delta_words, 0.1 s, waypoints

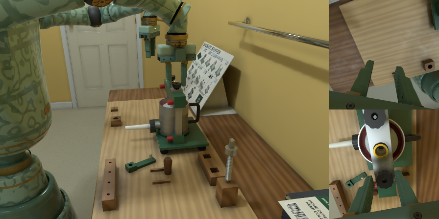R 35 246 789, 1 100 -1, 97 0 25, 35. L -63 220 1124, 0 100 0, -38 0 -92, 36. Base. Camera 485, 0 39 92, 100 1 0

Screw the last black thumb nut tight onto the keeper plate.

R down 1 cw 1 L right 0 tipaway 0 B500500500
